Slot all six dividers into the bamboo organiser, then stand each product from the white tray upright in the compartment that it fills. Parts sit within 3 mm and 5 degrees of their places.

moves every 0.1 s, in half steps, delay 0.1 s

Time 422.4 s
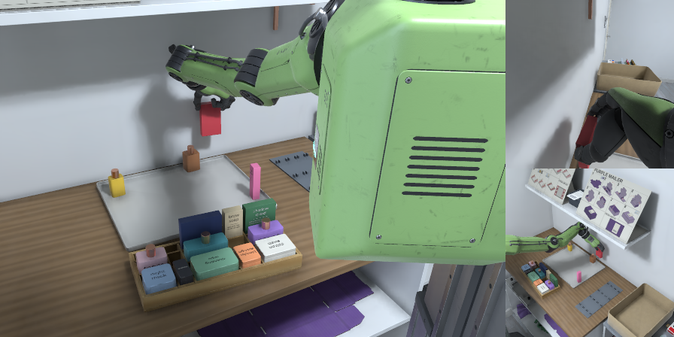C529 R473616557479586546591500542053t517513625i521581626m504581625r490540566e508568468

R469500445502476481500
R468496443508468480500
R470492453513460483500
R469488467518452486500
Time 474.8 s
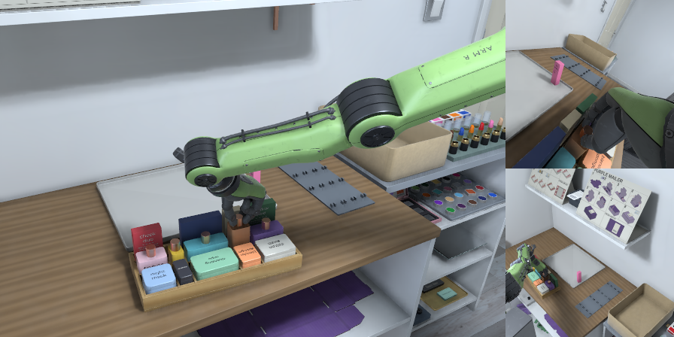C529 R497638452493599514578497563011t515533624i524559626m507558626r490543556e549567423

hold
hold
R502506500e500506500
R500518500e500518500
R500530500e500532500
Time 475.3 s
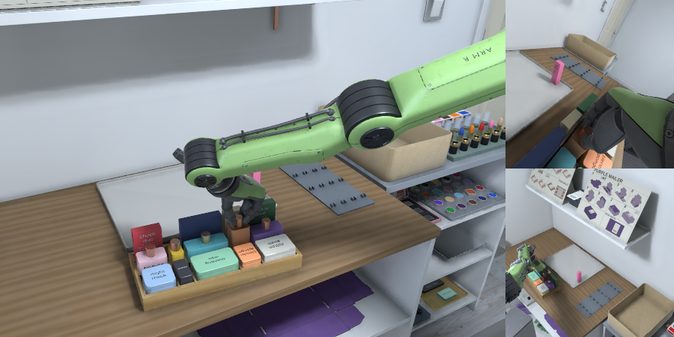C529 R497639452493599514578497563011t515533624i524559626m507558626r490543556e549568423

R500532500e498534500
R500522500e498522500
Re498508500
hold
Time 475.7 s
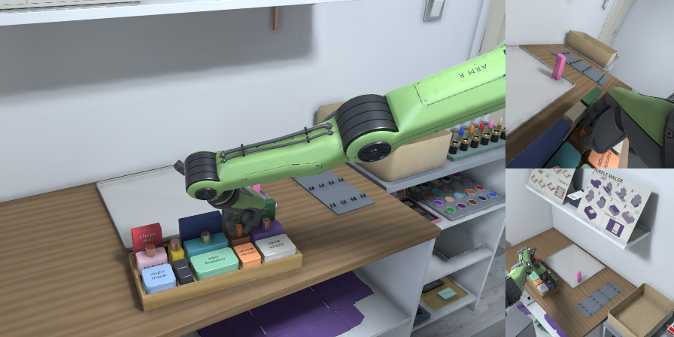C529 R497645452493599514578497562011t515533624i524559626m507558626r490543556e549574423

hold
Rt501512496i499493497m500494497
Rt500504499i500498499m500498499
Rt500499500i500501500m500501500
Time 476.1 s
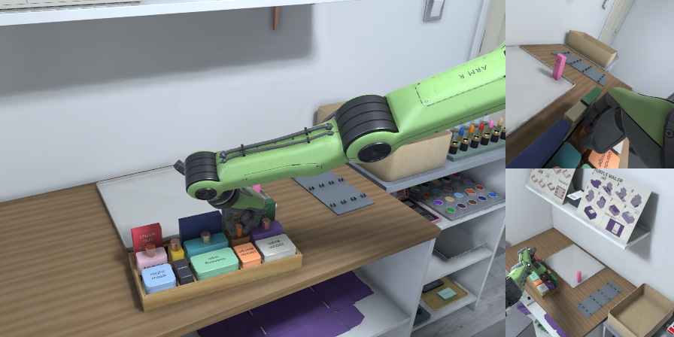C529 R497645452493599514578497563011t515533624i524559626m507558626r490543556e549574423

Rt500498500i499502500m500502500
Rt500497500i499503500m500504500
Rt500496500i500504500m500505500
Rt500495500i500506500m500508500r500498504
Rt500497500i500504500m500505500r500497506
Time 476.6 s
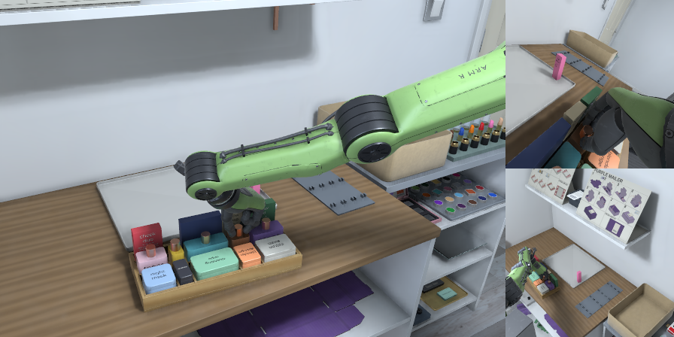C529 R497645452493599514578497563018t515529625i524563625m507562626r490543556e549574423

Rt500499500i500502500r500497507
Rr500499506
Rr500500504
Rr500501503
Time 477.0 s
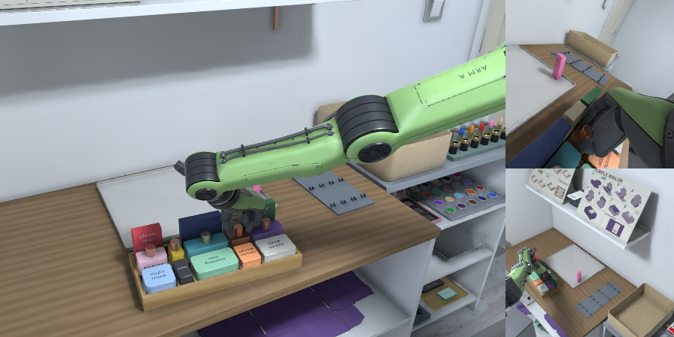C529 R497645452493599514578497563025t515527625i524567626m507567626r490540563e549574423

hold
hold
R500494500
R500482498e498482500
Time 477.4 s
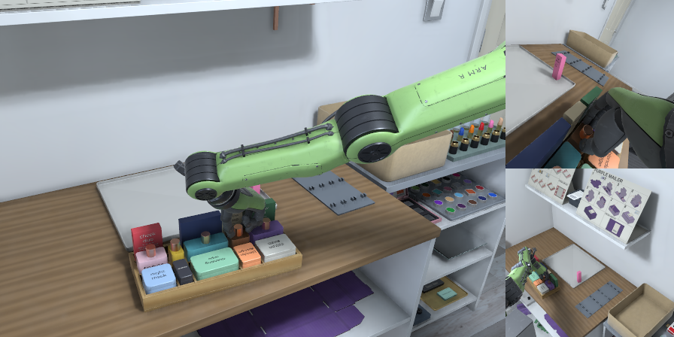C529 R497645452493599514578497563025t515527625i524567626m507567626r490541566e549574423

R500466500e498462498
R502452500e498452500
R502448500e500452500
R502454500e500454500
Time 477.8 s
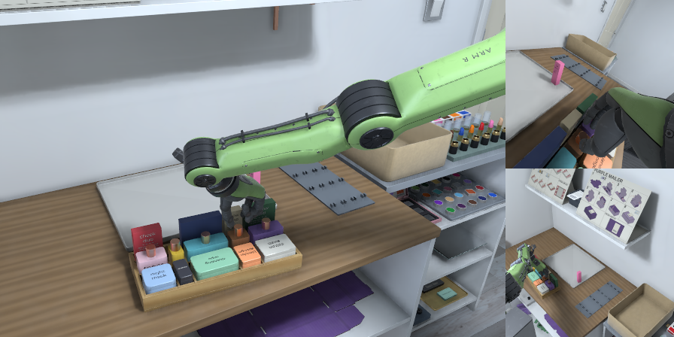C529 R497637452493599514578497563025t515527625i524567626m507567626r490541566e549568423

R502468500e500462498
R502484500
R500496498
hold
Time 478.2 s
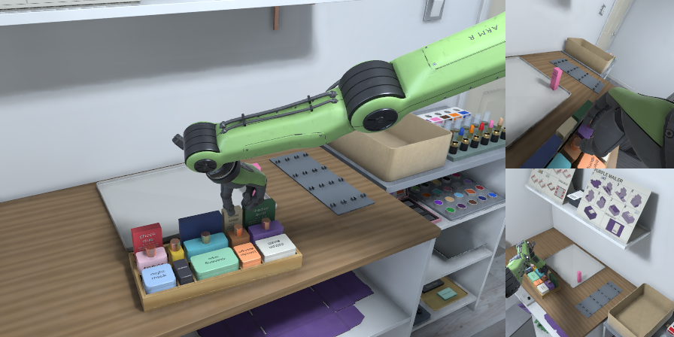C529 R497631452493599514578497563025t515527625i524567626m507567626r490541566e549560423

hold
hold
B501500499
B506500491
B517500475
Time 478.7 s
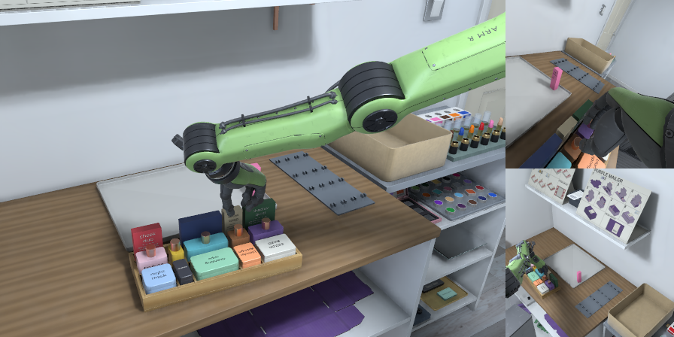C529 R497631452493599514578497563025t515527625i524567626m507567626r490541566e549560423

R498502502 B529499456
B538498443
R496502501 B541498439
B540498442
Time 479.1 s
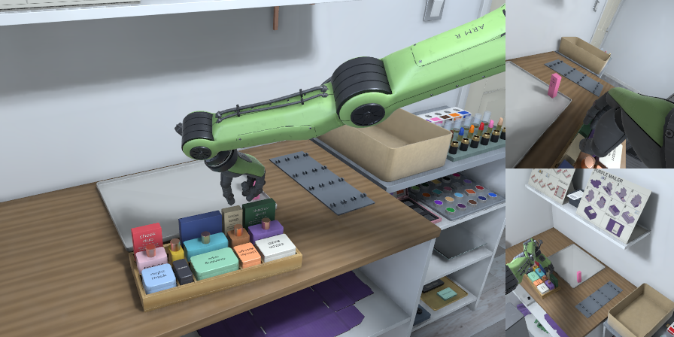C529 R497631464494599515585497553025t515527625i524567626m507567626r490541566e545560430

B533498451
B522499466
R504498499 B509500486
R504498497
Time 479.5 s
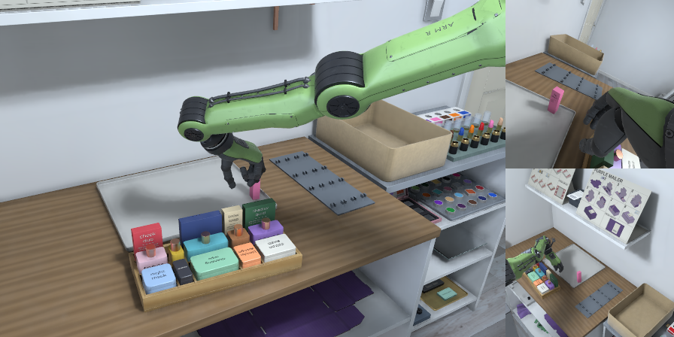C529 R497631480497599516591496540025t515527625i524567626m507567626r490541566e541560438

hold
R502498498
hold
hold
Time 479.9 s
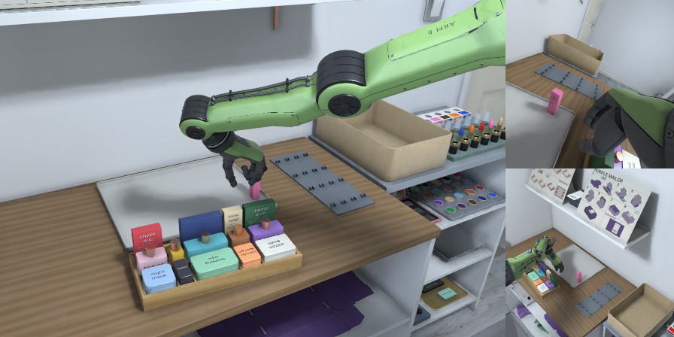C529 R498631480497599516592497540025t515527625i524567626m507567626r490541566e541560438

hold
hold
R506498519502502502500t500497500i500503500m500503500
R510500543507502505500
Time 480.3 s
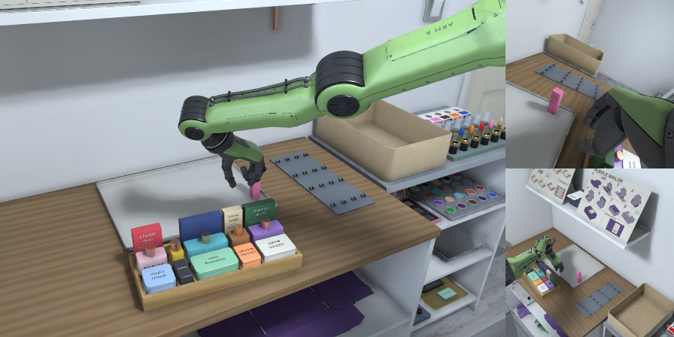C529 R497631479497599516592497540025t515527625i524567626m507567626r490541566e541560438

R519500574511504506500i500503500
R525500597514504509500
R531498606516502509500
R530498600516500509500
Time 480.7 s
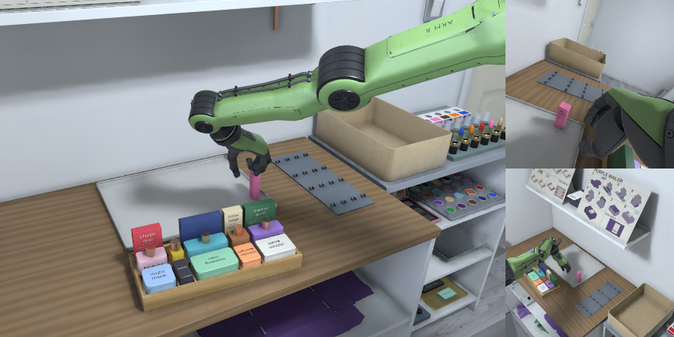C529 R501631494493597523593498538031t514524625i524570626m507570626r490541566e542559444

R523498577512498508500
R516498552509498504500
R507500523m500501499
R502500508502500502500
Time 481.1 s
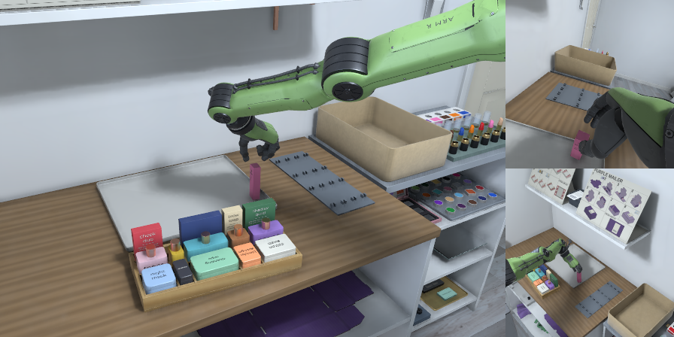C529 R505631511487594531592500538031t514524625i524570626m507570626r490541566e545557450

hold
hold
R500500498
R502510498e500512500
R502526498e500528500
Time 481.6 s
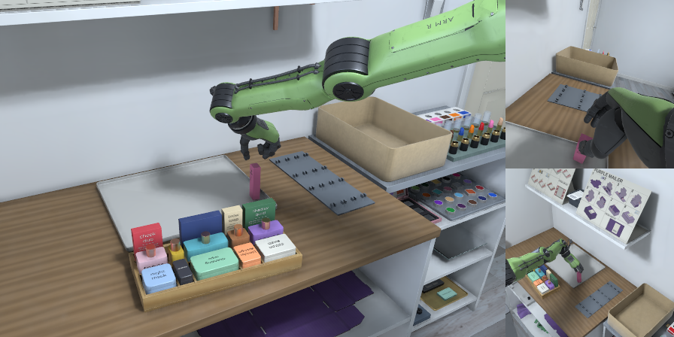C529 R505631512486594532592500538032t514524625i524570626m507571625r490541566e545557450

R500540500e500538500
R498544500e500544500
R498536500e500538502
R500520500e500522502
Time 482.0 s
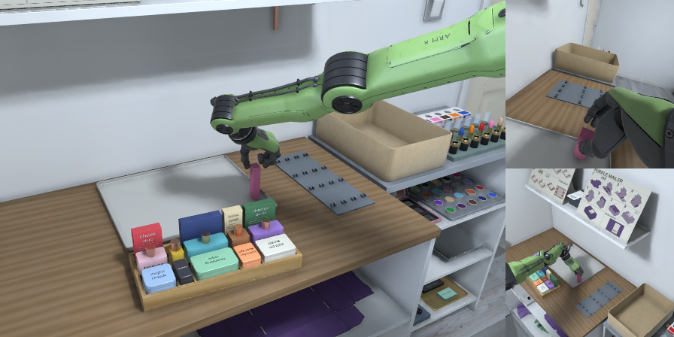C529 R506638512487594532592500538032t514524625i524570626m507571625r490541566e545565450

hold
R502498500
hold
hold
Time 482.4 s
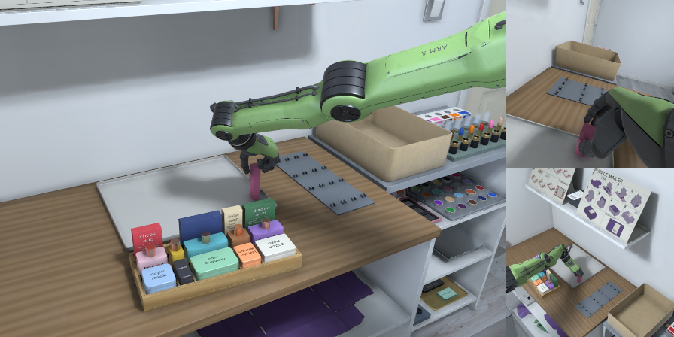C529 R506641512487594532592500538032t514524625i524570626m507571625r490541566e545567450

Rt501504500i498498500m498497500
Rt501507500i498497500m498497501
Rt501507500m498497501
Rt501507500i499497500m499497501
Ri499497500m499496500
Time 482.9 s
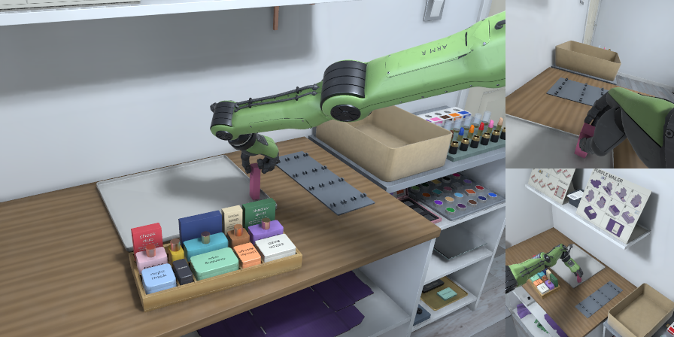C529 R506641512487594532592500538023t515529625i522568626m505568626r490541566e545567450

Rm499496500
Rt500502500i500497500m500496499
Rt500504499i500497500m500495499
Rt500505499
